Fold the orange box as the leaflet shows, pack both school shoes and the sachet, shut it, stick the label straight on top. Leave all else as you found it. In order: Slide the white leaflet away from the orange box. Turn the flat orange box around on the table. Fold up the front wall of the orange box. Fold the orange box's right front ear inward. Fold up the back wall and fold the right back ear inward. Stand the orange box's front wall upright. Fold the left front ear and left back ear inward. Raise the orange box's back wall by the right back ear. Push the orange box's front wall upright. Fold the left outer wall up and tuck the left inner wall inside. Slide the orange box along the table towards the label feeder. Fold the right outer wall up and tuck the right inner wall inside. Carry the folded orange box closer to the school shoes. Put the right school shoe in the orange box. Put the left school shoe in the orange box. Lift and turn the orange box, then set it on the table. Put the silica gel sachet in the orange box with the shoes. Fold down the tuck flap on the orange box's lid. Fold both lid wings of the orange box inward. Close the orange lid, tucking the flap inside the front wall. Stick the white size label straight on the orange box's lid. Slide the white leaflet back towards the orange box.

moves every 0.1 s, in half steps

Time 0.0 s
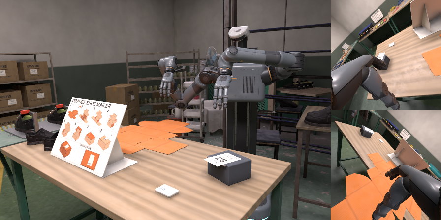C511 R505558663499600500467500406096t517487622i529606624m506607625r482607621e526584730 L562557556500600500533500595096t517513622i529394623m506393625r482393621e660514585

hold
R500494500 L500494500
R500480500e498482499 L500480500e500482500
R500464500e500464500 L500464500e500464500
R502454501e499454502 L502454501e500454500
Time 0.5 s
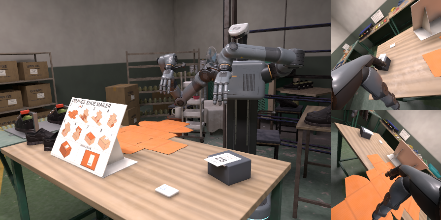C511 R505553663499600500467500406096t517487622i529606624m506607625r482607621e525580730 L562551556501600500533500595096t517513622i529394623m506393625r482393621e660510585

R502452501e496454499 L502452501e500456500
R500456500e498456499 L500454500e500458500
R500466500e507464501 L500466500e500460500
R500482500e510480503 L500484500e501476498
hold
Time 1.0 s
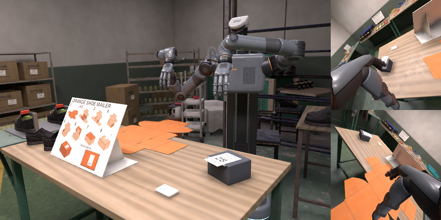C511 R505544663499600500467500406096t517487622i529606624m506607625r482607621e526570730 L563543556501600500533500595096t517513622i529394623m506393625r482393621e660499585

hold
hold
hold
hold
B502500495
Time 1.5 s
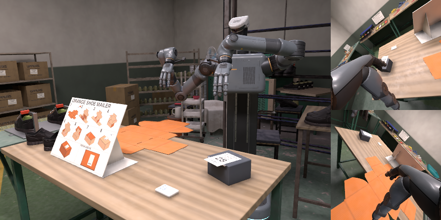C511 R505544663499600500467500406096t517487622i529606624m506607625r482607621e526570730 L562543556500600500533500594096t517513622i529394623m506393625r482393621e660500585

B506500486
B512500472
L496502499 B517499460
R496502499 B522499449
B526499441
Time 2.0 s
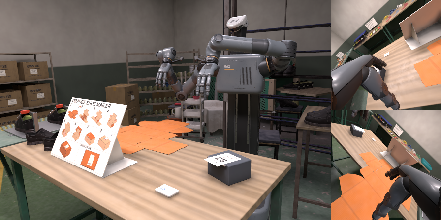C511 R498544672499600500455500411096t517487622i529606624m506607625r482607621e528570735 L541543558500600500545500589096t517513622i529394623m506393625r482393621e644500575

L497500500 B529498434
R502500501 B531498428
B533498425
B534497424
L499500502 B534497422
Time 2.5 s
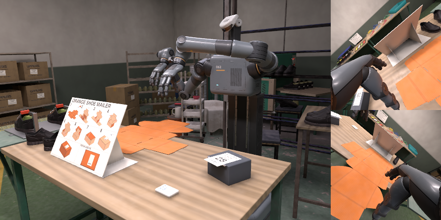C511 R490544693500600501432500427096t517487622i529606623m506607625r482607621e535570744 L499543572500600500568500573096t517513622i529394623m506393625r482393621e604500560

R499500502 B534497425
B532498431
B529498436
B525498443
B521499451
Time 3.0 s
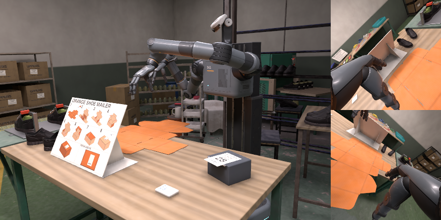C511 R487544713500600501416500446096t517487622i529606623m506607625r482607621e544570751 L465543593501600500584500554096t517513622i529394623m506393625r482393621e562499555

L503498500 B517499463
R501498498 B512499474
B507499485
R502498497 L504498495 B502499498
B500499510
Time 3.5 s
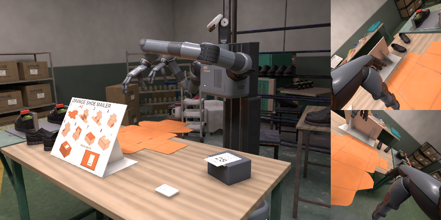C511 R486544717500600500413500451096t517487622i529606623m506607625r482607621e547570753 L458543599500600499587500549096t517513622i529394623m506393625r482393621e549499556

B499499522
R500500497 L501500498 B499499533
B500499544
R498500496 B500499553
L502500497 B500499562
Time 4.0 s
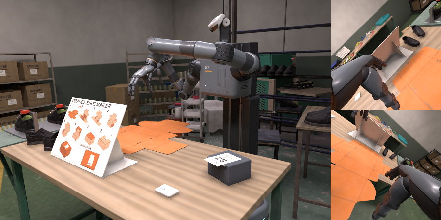C511 R478544699500600500421500439096t517487622i529606623m506607625r482607621e535570746 L469543578501600500579500562096t517513622i529394623m506393625r482393621e563499550

B500499569
B501499574
L501500498 B501499578
B500499579
R501500498 B500499578
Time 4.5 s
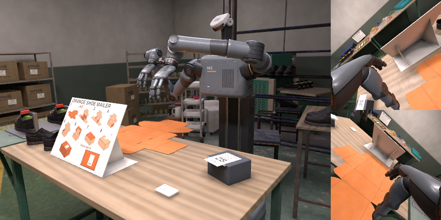C511 R472544664500600500442500419096t517487622i529606623m506607625r482607621e513570725 L497543545501600500558500581096t517513622i529394623m506393625r482393621e595500545

B500499575
B501499572
B501499566
B501499558
L499500502 B501499549
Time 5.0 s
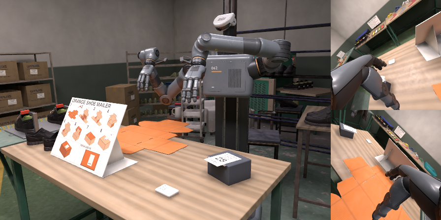C511 R474544635499600500462500408096t517487622i529606623m506607625r482607621e499570701 L526543525500600500538500592096t517513622i529394623m506393625r482393621e625500548

R500498503 B501499538
B500499528
R498500503 B500499516
L496498502
hold
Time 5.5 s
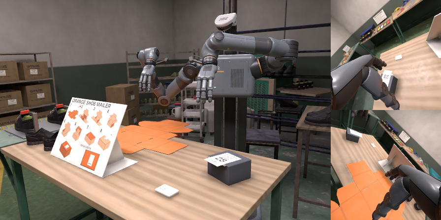C511 R477544624499600500470500404096t517487622i529606623m506607625r482607621e496570692 L538543519500600500529500596096t517513622i529394623m506393625r482393621e635499551

R499500502
hold
hold
B500500500
R501500498
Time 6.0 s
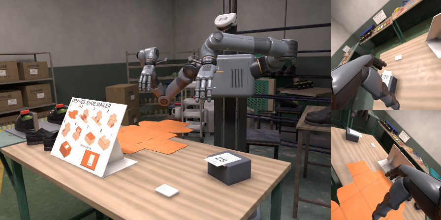C511 R477544625499600500470500405096t517487622i529606623m506607625r482607621e496570692 L538543519500600500530500596096t517513622i529394623m506393625r482393621e634499551

R499498494497496500500
R499496484492490504500e500500500
R501496473488486506500e503500502
R501494463484482508500e502500501
R500490454480478510500e503502500
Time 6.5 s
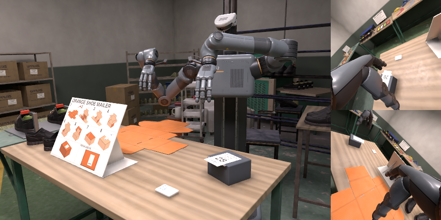C511 R477543617495599490482489402096t517487622i529606623m506607625r482607621e496570692 L538543519500600500530500595096t517513622i529394623m506393625r482393621e634499551

R501488447476474512500e503502500
R503484441470472512500e504504501
R505478435465472513500e507506501
R506472431459474514500e507506501
R504468430455476516500e509506502
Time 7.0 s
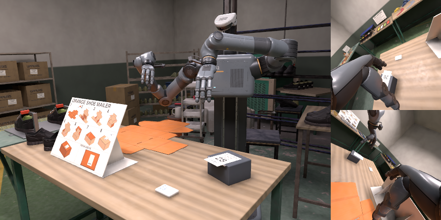C511 R478537601491592462508463408096t517487622i529606623m506607625r482607621e496570692 L538543519500600500530500596096t517513622i529394623m506393625r482393621e634499551

R500464432452480516500e509508502
R494458432448486515500e509508502
R488456437446494514500e510508500
R477456444446502511500e512508501
R467458451447510509500e512508501
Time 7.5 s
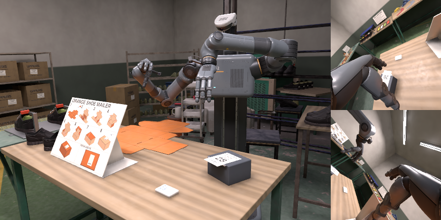C511 R474524581485559421524425439096t517487622i529606623m506607625r482607621e498571693 L538543519501600500530500596096t517513622i529394623m506393625r482393621e634499551

R455466460451516508500e510508500
R447472467453522502500e511508499
R438484475458530495500e511510496
R429500480465536490500e511512493
R424520484474538485500e507512491
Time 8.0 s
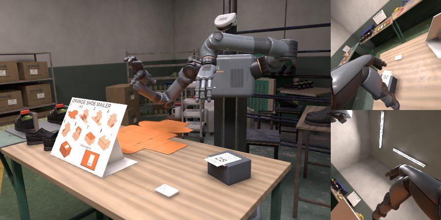C511 R457518572465528411510406467096t517487622i529606623m506607625r482607621e500573692 L538543519501600500530500596096t517513622i529394623m506393625r482393621e634499551

R418546485484540478500
R420574486497542475500e507512488
R427594489509542472500e505508491
R440614489517536468500e505508491
R460626486523528467500e504510488
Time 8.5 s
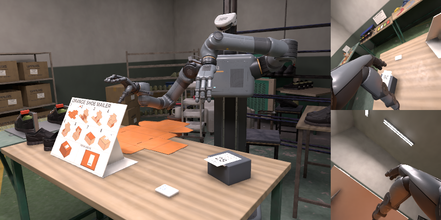C511 R437542569445543429474410466096t517487622i529606623m506607625r482607621e501576689 L538543519500600500530500596096t517513622i529394623m506393625r482393621e634499551

R478628486527520468500e503508487
R493624487531514471500e501506488
R504612488530508475500e500504490
R511594493527504478500e499504492
R512574497522504482500e499502494
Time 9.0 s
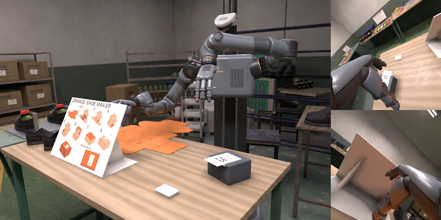C511 R436574567452572449450430448096t517487622i529606623m506607625r482607621e502578686 L538543519501600500530500596096t517513622i529394623m506393625r482393621e634499551

R511554499515502487500e498502496
R507530498511500493500e500500497
R503510500504500498500e498500499
hold
hold
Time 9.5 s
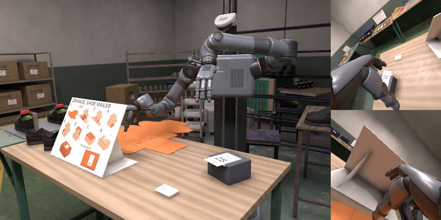C511 R438579567455577454447436445096t517487622i529606623m506607625r482607621e502579685 L538543519501600500530500596096t517513622i529394623m506393625r482393621e634500551

hold
R488516483498500503500t500502501i500498501m500498500r500498500
R475532468494500505500t500507502i499493501m500492500r501492500
R473538464492500507500t500511501i499489501m500488500r501488500
R475538468494500508500t500510501i499488500m500488500r501488500
